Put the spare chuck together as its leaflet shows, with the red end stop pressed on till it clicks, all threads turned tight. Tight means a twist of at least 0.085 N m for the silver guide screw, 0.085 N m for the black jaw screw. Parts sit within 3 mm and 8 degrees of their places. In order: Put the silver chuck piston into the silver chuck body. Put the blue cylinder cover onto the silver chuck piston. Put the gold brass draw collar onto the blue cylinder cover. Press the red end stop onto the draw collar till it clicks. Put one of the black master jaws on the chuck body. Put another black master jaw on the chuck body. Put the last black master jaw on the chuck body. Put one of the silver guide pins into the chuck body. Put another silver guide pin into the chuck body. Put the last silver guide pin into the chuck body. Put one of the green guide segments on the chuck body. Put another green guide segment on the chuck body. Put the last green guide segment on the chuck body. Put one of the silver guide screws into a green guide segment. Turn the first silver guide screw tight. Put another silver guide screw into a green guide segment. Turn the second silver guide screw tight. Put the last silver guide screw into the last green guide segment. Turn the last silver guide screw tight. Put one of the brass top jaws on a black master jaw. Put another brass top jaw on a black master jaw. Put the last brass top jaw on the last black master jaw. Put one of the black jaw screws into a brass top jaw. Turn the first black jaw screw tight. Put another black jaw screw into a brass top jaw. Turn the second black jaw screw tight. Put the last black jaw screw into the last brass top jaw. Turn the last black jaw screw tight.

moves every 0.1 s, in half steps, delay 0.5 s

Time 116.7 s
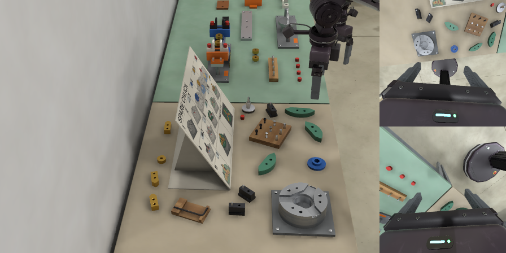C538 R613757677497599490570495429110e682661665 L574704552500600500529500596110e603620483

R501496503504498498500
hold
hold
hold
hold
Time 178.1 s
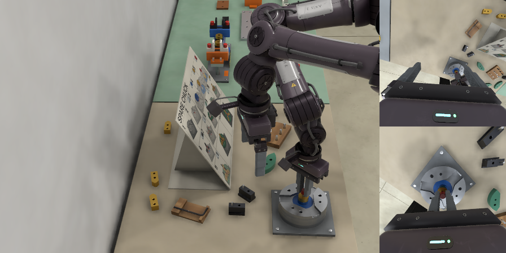C538 R565773521500600500432500573014e546674585 L525704482500600500483500599110e581620435

hold
R502506501
hold
hold
R502500501
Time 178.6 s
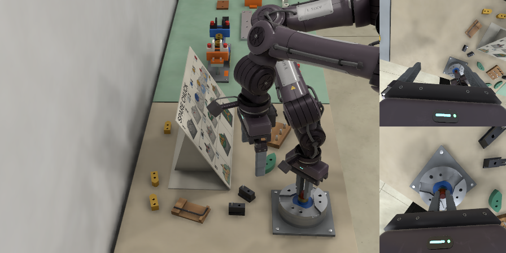C538 R565775521500600500432500573014e547675585 L525704482500600500483500599110e581620435

hold
hold
hold
R502498501
hold
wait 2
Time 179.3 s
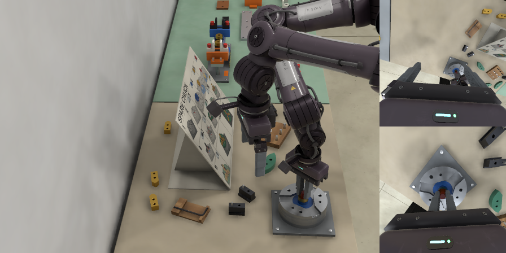C538 R565775521500600500432500573014e547675585 L525704482500600500483500599110e581620435

R503498499500500500511
hold
hold
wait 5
R502494501
R502482501
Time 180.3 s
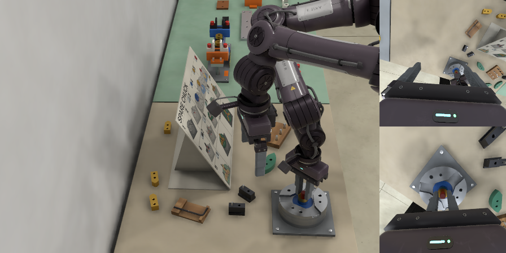C538 R565775521500600500432500573025e547675585 L525704482500600500483500599110e581620435

R499472502500502500500
R486468503500508500500
R472470503500516500511
R452478505500528500500
R435488506500536500500
R417500507502544501500
R410510507500550500500
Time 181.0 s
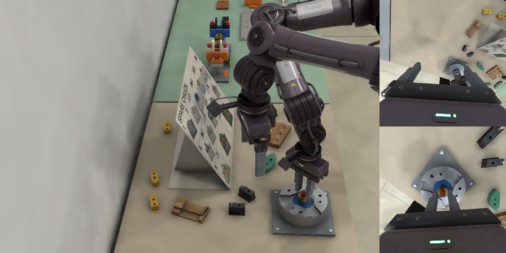C538 R565771521500600500432500573025e546673586 L525704482500600500483500599110e581620435

R407516507500552500500
R407520507500552500500
R416524506499548502500
R429528507501540503500
R447528504502530501500
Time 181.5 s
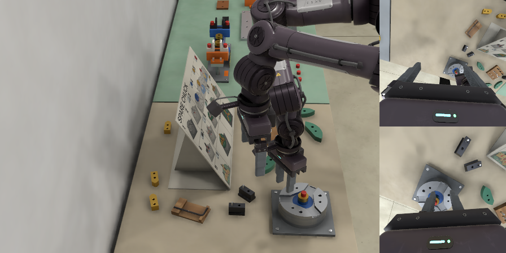C538 R546767522500600500461500592036e547671591 L525704482500600500483500599110e581620435

R466526502500520500500
R485520502499510502500
R496512502499504502500
R502506501
hold
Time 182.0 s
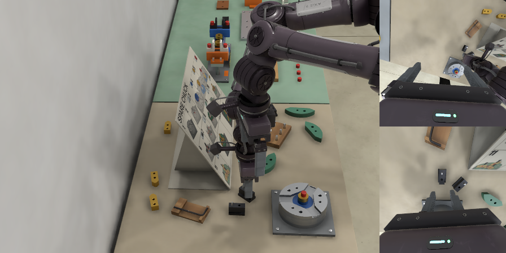C538 R524773525500600500502500600036e547674588 L525704482500600500483500599110e582620435

hold
R500502500
R498506499
R498514499
R498522499
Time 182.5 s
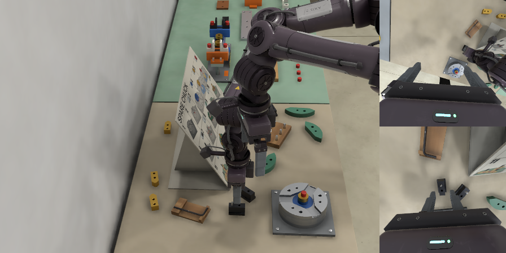C538 R519778525500600500512500599036e547677586 L525704482500600500483500599110e582620435

R498528499
R501530498
R503528499
R500524500
R502516501
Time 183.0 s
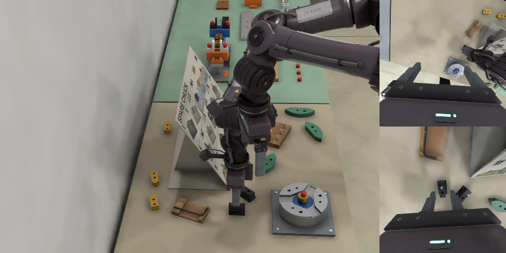C538 R518782525500600500512500599036e547679584 L525704482500600500483500599110e582620435

R503510502
hold
hold
R503498499500498500464
hold
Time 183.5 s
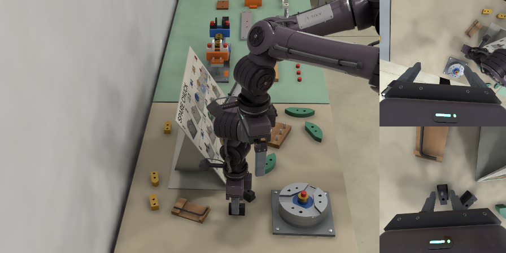C538 R518789524501600500512500599036e548683581 L525704482500600500483500599110e582620435

R502498501
hold
hold
hold
hold
